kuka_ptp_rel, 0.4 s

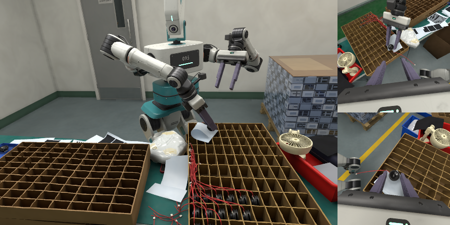R joints -51 137 38 94 -33 46 -56, 532 -177 120, 16 50 -85, 95 -30 0, 49. L joints 79 22 -49 104 -97 90 5, 469 -33 242, 22 -58 -79, -94 -34 -1, 58. Torso joints 235. Camera 1130 -766 554, -77 49 -41, 56 83 -6

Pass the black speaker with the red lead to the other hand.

R: PTP_REL {A1 5.52, A2 -4.23, A3 0.27, A4 2.09, A5 -1.28, A6 3.34, A7 3.14}
R: GRIP(51.7)
L: PTP_REL {A1 1.82, A2 -5.32, A3 -3.36, A4 -6.56, A5 -1.76, A6 0.14, A7 -1.38}
